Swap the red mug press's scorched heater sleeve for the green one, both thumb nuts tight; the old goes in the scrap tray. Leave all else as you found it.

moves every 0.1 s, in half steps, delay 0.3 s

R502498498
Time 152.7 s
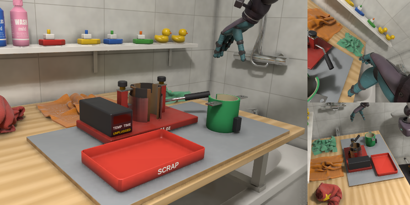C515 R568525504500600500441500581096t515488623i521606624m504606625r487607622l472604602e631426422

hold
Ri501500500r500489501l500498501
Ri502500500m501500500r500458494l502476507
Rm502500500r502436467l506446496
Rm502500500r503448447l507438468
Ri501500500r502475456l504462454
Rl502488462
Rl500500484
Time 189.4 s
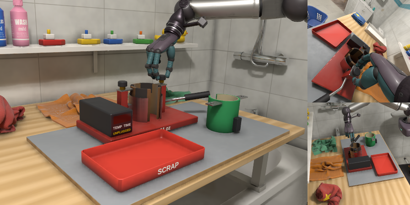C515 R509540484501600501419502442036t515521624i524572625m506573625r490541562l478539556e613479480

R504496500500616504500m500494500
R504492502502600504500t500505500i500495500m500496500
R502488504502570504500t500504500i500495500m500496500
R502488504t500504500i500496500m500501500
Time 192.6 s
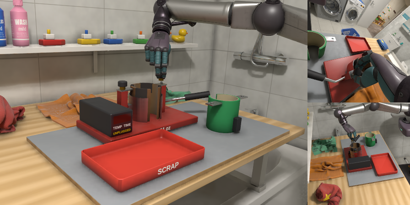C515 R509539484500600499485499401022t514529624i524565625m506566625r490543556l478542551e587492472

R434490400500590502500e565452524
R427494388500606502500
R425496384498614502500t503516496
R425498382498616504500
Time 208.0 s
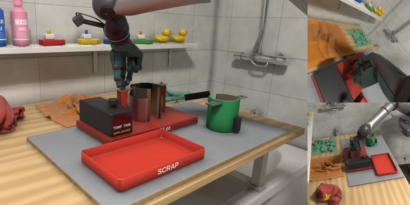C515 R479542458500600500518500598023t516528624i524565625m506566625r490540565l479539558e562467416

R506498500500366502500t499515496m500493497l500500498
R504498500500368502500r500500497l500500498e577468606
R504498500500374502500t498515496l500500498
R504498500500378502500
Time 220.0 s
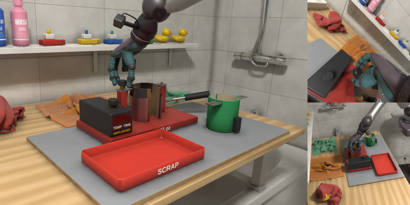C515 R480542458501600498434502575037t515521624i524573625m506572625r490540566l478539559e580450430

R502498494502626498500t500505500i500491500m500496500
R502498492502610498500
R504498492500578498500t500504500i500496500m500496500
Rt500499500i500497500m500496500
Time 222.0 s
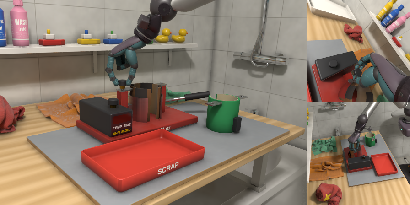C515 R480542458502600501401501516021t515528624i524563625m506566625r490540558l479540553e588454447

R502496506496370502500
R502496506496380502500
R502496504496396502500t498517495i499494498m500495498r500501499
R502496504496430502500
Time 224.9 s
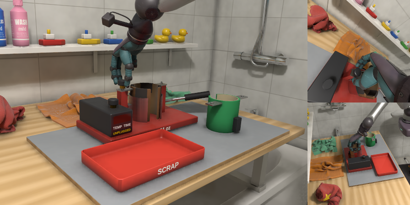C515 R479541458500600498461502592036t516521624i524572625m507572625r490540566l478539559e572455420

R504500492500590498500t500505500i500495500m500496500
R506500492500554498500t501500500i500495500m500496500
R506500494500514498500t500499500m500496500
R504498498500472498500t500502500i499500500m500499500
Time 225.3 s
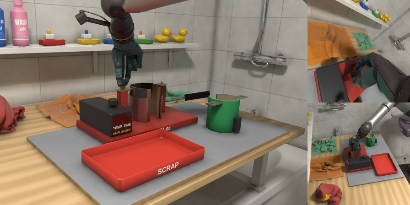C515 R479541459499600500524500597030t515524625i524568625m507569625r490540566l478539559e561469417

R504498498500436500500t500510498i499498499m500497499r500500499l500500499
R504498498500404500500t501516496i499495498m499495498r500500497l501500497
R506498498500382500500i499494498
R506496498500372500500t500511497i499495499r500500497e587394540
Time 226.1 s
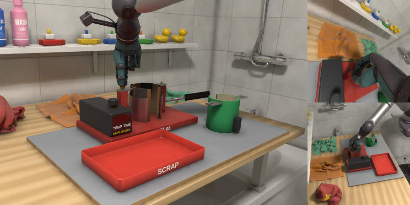C515 R479541458500600500482500598022t516528624i523564625m506566625r490540563l479539557e569458418

R504498500500378502500l500501498
R504498502500382502500
R502498504498384502500m500491497r500501498l500501498e554604671
R502496504498380502500
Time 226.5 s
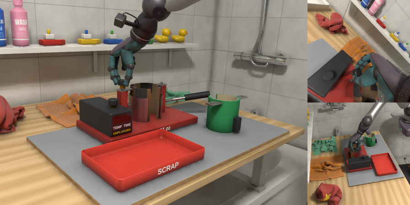C515 R480541458501600500414501552021t516529624i523565625m506566625r490540559l479540554e585451438

R502494506496378502500
R502494506496372502500t500516495i499494498m500493497r499501499l500501499
R500496506496370502500
R500496506496376502500
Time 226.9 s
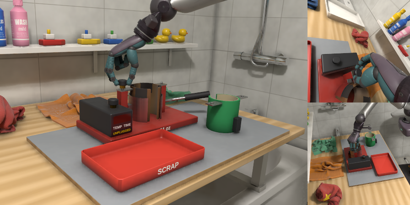C515 R480541457502600501400502496021t515528624i523563625m506566625r490541557l478541552e591462458

R500496506496390502500t497517495m500494498r500501500
R502496504496420502500t497508498i500497499m500498499
Rt498500500i500499500m500501500r500499500
R502496502498498500500t498497500i500502500m500503500r500499500
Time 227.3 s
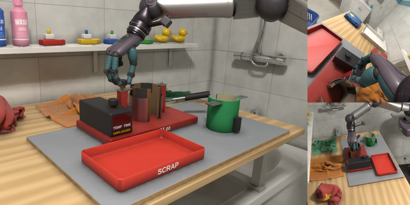C515 R480541458501600502433502425022t518527625i523563625m506564624r490541556l478542551e580488465

R502498502498538500500t498496500i499504500m500505500
R504498502498576500500t498494500i499507500m500506501r500500502l500499502e581450558
R506498500498604500500t498496499i500506500r500499506l500499503
R508498498498620500500t498498499l501497504
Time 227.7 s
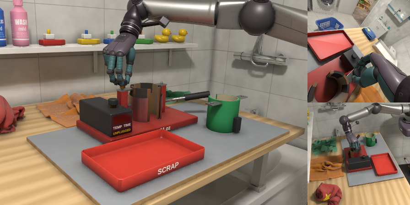C515 R479541458500600501454501411025t518525625i524565625m506565624r490541556l478542551e574492460

R508500496498628502500t499500500m500502500l501499505
R506502498500628502500t499501500r500500502e530360435
R504502498500624502500r500500502l500500503
R504498500500620502500r500500502
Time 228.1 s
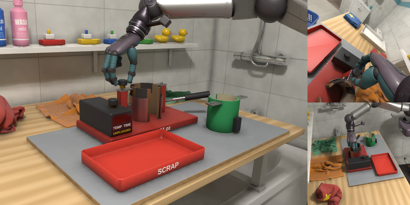C515 R479541458501600501417501445036t516520624i523572625m506571625r490540561l478540554e588481468

R504496502500618502500r500500502l500500502
R502492504502618502500r500500502
R500490504502622502500
R500488504504628502500e429502370
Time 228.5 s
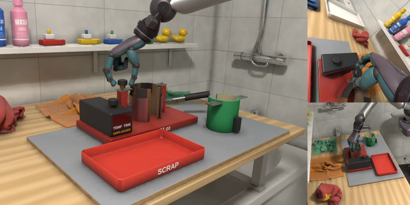C515 R480542457502600500402502521036t515521624i524572625m506573625r490540564l478539558e587454447

R500490502504632502500
R500492502504634500500
R500494498504636500500
R500496496504634498500t500504500i500496500m501496500
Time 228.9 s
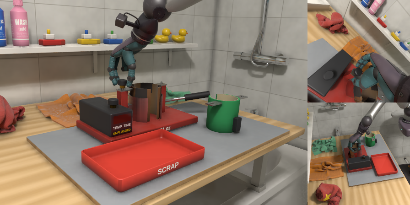C515 R480541458501600498438502579036t515521624i524572625m506573625r490540566l478540559e577451425

R502498494502622498500t500505500
R502500492502602498500i500496500m500495500
R504500492500568498500t500499500i500496500m500495500
R506500494500532498500i500496500m500495500
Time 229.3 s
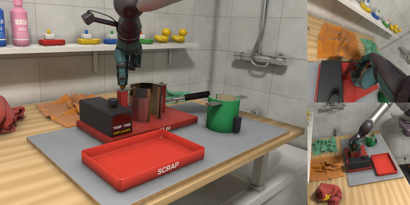C515 R479541459499600499501501600035t515522624i524571625m506572625r490540566l478540559e566461417

R506498496500488498500t500499500i500498500m500499500
R506498496500450500500t501506499m500498499
R504498496500414500500t501512498i500498499m499496498r500501498l501500498e560390505
R506498498498390500500t501517496i499495498m499493497r500500497
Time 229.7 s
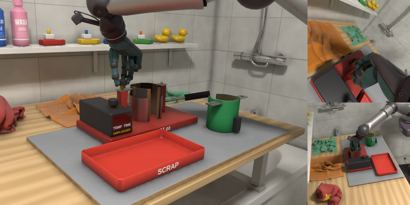C515 R479541459500600500545500590028t515523624i524565625m507567626r490540566l478540559e557478416

R506498498500374500500t500512497m500494498l501500497
R506496498500368500500t500513497m500494498r500500497
R506496498500366502500t499514496i499495499m500494498r500500497l500500498
R506498498500366502500t499515496i499494499m500492498l500500498
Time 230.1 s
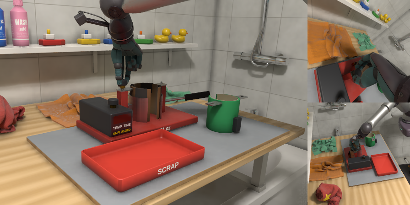C515 R479541458500600500498500600022t516528624i523564624m506566625r490540564l479540558e568459418

R506498500500370502500r500500497l500500498e575486620
R504498500500376502500
R504498500500380502500t498514496i499492498m500491497r500501497l500501498
R502498502500384502500
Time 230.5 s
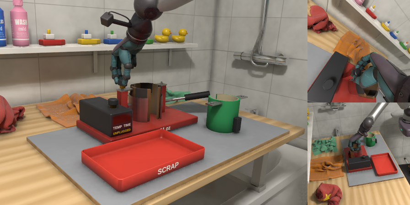C515 R479541458501600499437501578022t517529624i523565625m506566625r490540561l479540555e578450425

R502496502498382502500
R502496504496378502500i500494498r500501499l500501498
R502494506496374502500
R502494506496370502500
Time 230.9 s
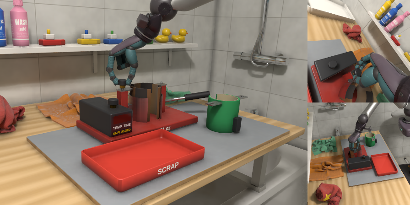C515 R480541458501600501401501511021t515528624i523564625m506566625r490541558l479541553e590460455

R502496506496372502500t499516495i499496499m500493497r499501499
R500496504496384502500
R502496504496406502500
R502496502496440500500
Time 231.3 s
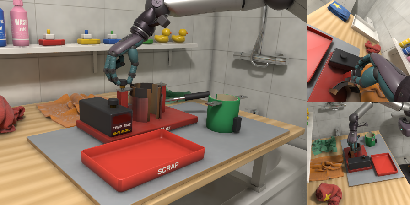C515 R480541458501600502413502451022t516527624i524563624m506564625r490541557l478541551e589477467

Rt494516495i499494498m500494498r500501499
hold
hold
hold
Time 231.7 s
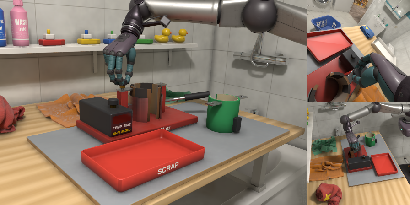C515 R480541458500600501454501411022t518528624i524564625m506564625r490542556l478541551e573493459

Rt495514496i499495499
R500498500500508500500t497506498i500498499m500497499
R500496500500530500500t500499500i500501500m500501500e535486533
R502496502500558500500t500498500i500503500m500503500
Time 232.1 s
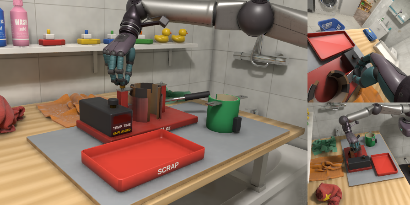C515 R480541458500600500457500410022t518528624i524564625m506564625r490543556l478541551e572493459

R504496502500592502500t500497500i500505500m500505500
R506498500498616502500t499496500i500506500m500507500r500499502l500499501
R508500498498626502500t498496500r500498506l501498505
R506502496498626502500t498498500r500499505l500499504
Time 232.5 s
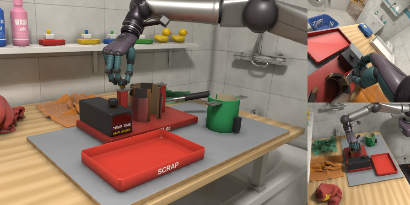C515 R479541458501600501440501420027t518525624i524566625m506566625r490543556l478541551e577491463

R506502498498624502500r500499503l500499503
R504500500500620502500t499500500i500501500r500500502l500500502e483370376
R504498502500620502500r500500502
R502494504500620502500r500500502l501500502
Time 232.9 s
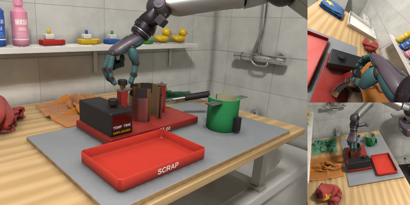C515 R479541458501600500401502485036t516521624i524571625m506572625r490541561l478540555e591466462

R502492504502622502500r500500502
R500488504502628502500r500500502l500500502e428484354
R500490502504632502500t500505500i500495500m500495500r500499503l500500502e425516380
R500492500504622502500i500491500
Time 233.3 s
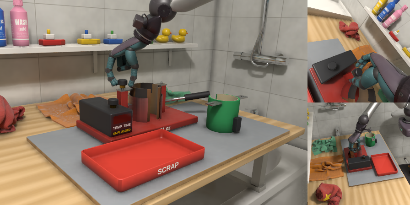C515 R480542458502600499414502551036t515521624i524572625m506572625r490541563l478540557e584451437

R500494498504602500500i500496500
R502496498504566500500t499504500i499496500m500495500
R502498496502530500500t500504500i499498500
R504498498502486500500t500505499m500498499r500500499
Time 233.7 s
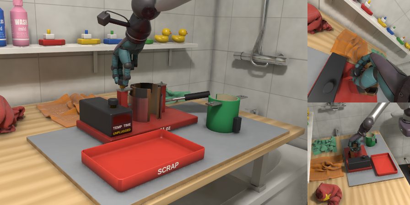C515 R479541458500600499460501591027t516525624i524566625m506568625r490540566l478539559e575452423

R504498498500448498500t501511497i499496499m500496498r500500497l501500498
R504498500500412498500t502516495i499493498m500493497
R504498500500388500500r500500497l501501497
R504498500500376500500t501516496i499491498m500492498r500500497e571480608
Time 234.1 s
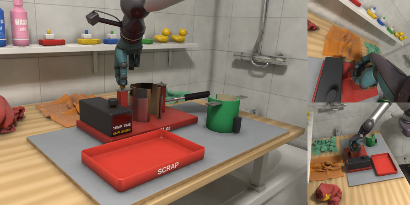C515 R479541458500600500473500596024t515527624i524565625m506566625r490540566l478539559e571456419

R504500498500376502500l501500498
R502500498500378502500t500515496r500500497l500500498
R502498498498380502500m499492497l500500498
R502498500498380502500
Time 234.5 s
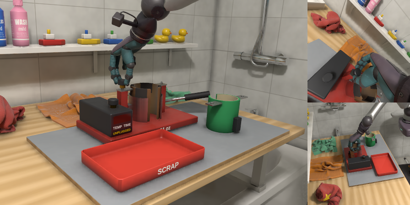C515 R480541458501600500422501563022t516528624i524565625m506565625r490540562l479540556e580450429

R502496502498378502500r500501497l500501498
R502494502496374504500
R502492502496370502500
R502492502496372502500t500517495m501494498r500501499l500501498
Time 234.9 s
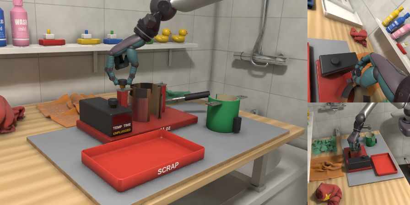C515 R479541458502600501400502492022t515528624i523564625m505565625r490540559l479541553e591464459

R502490502496386502500
R504490502496412502500
R504490500496446502500t498517495r499501499
hold
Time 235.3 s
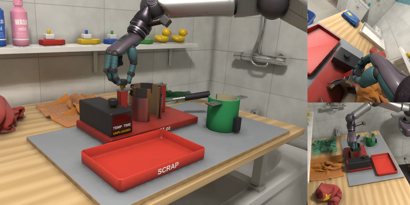C515 R479541458501600502425502434022t517527624i523564625m506564625r490541557l478542551e587481467

hold
hold
hold
R502496500
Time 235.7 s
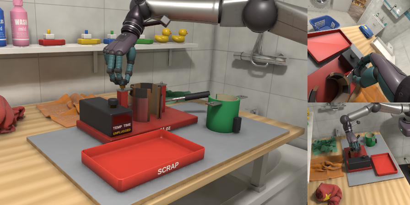C515 R479540458500600500448500415022t516527624i524564626m507564625r490542556l478542551e577490462

R502498500t498512497i499494498m499495498r500501500
R502498500500502500500t499504499i500498499m500498499
R502498500500506500500t500499500i500501500m500501500r500499500
R502498500500530500500t500497500i500503500m501503500r500499500e529488525
R502498500500558500500t500495500i500505500m500505500
R504498500500590500500t499494500i500508500m500507500r500500503l500498504
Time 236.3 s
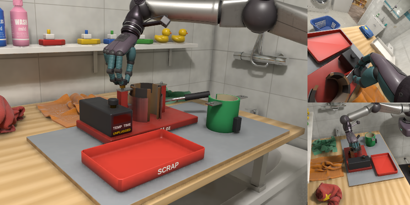C515 R479541458500600500448500415024t517526624i524565625m506565625r490542556l478542551e577491462

R506498498500610500500t499496500i500505500r500499504l500499503
R506498496500622500500t499499500r500499507l501498506
R506500496498626502500
R504502496500624502500r500500504l500500503e500362396
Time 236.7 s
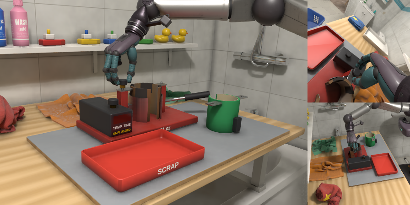C515 R479540459500600501422501437035t516521624i524572626m507571625r490541558l478541552e584485467

R504500498500620502500r500500502l500500502
R504496502500618502500r500500502l500500502
R502492504502618502500l501499502
R502490504502616504500t500505500i500494500m500495500
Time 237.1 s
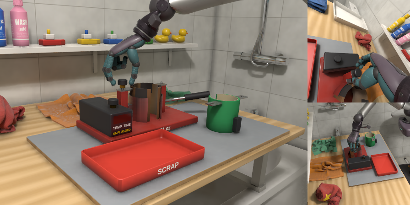C515 R479542458502600500401502511037t515521624i524573626m507573625r490541564l478540557e590459454

R500490502504606504500r500500501
R500490502504584502500t500505500i500494500m500495500
Rt500504500i500495500m500495500
R502496500502512500500t499504500m500495500
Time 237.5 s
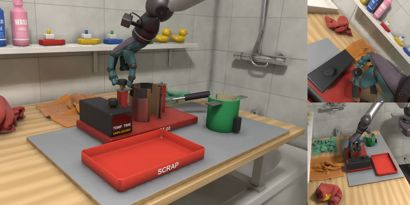C515 R480541458500600499427501568030t515524624i524568626m507569625r490540566l479539559e581450430

R502498498502470500500t500503499m500499499
R504498498500434500500t501509497i499496498m499497498r500500498l500500498
R504500498500406500500t501516495i499493497m499495497r500500497e552504603
R504498498500390500500t501516495i499492497m500493497l501500497
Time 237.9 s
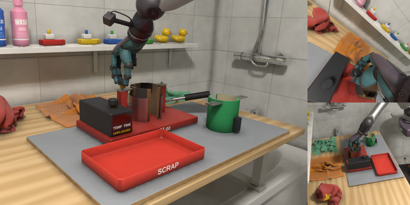C515 R479541458500600500441500581024t515526625i524565626m507566626r490540566l479539559e577450424

R502496500500384500500m500493498r500500497
R502496500500384502500r500500497l501501497
R502494502498382502500t501515496i498492498
R502492502498378504500r500500497l500500498
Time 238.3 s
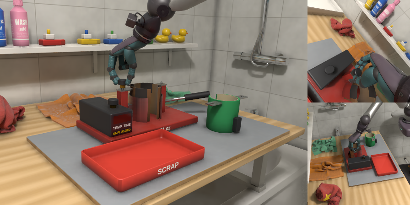C515 R480541458501600500409501541022t515528624i524564625m506566624r490540563l479539557e584451437

R502492504496372502500l500500498
R502490504496370502500
R502490502496380502500t502516496r500501497l500501498
R504494500496394502500
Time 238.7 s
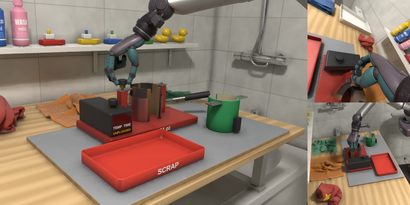C515 R479541458501600502406502466022t515528624i524564625m506565625r490540560l479540554e591472465

R506496498496426502500
hold
Rr500501499l500501499
hold
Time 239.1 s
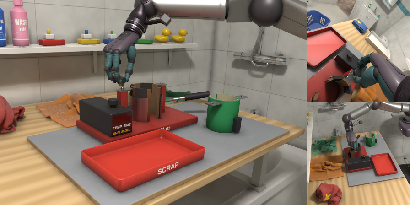C515 R479539459500600501439500421022t515528624i524564625m506565625r490541557l479541552e582486465

hold
Rr499501499
hold
R502498500
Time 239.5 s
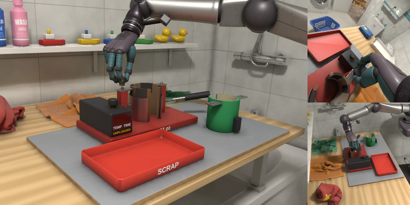C515 R479539458500600500448499414022t515528624i524564625m506565625r490542556l478541551e576490462

R492490496
R478480493
R446480481502516500500
R415486472502536500500
R415500472502552500500
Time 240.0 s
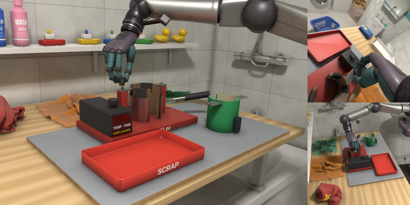C515 R479539458500600500448499415022t515528624i524564625m506565625r490542556l478542551e576491461

R437512479500560500500e496498494
R464520489500562500500e531482531
R478526493500564502500
R486540492500580502500
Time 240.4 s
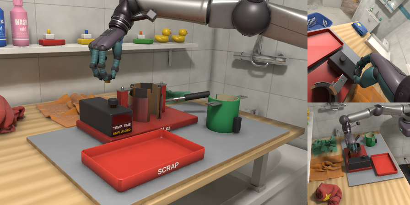C515 R466538454501600500433501426022t515528624i524564625m506565625r490542556l478542551e566493451

R494556494500594502500
R502548498500590502500
R506532502500572504500
R506516502500544502500
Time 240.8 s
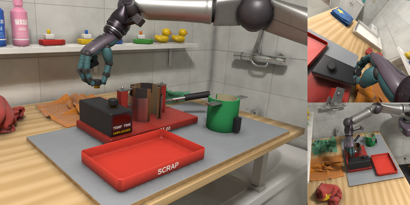C515 R461543453501600500409501459022t515528624i524564625m506565625r490542556l478542551e573486457

R504512500
R504510500
R504508500t501512497i499494498m500494498
Rt500505499i500498499m500498499
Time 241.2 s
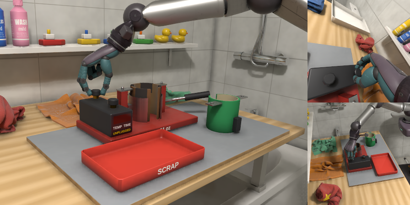C515 R461549453500600500400500494022t515528624i524564625m506565625r490542556l478542551e575478455

R504500500t500499500i500501500m500501500
Rt500497500i500503500m500503500
Rt500495500i500505500m500505500
Rt500494500i500507500m500506500r500498503l500499501
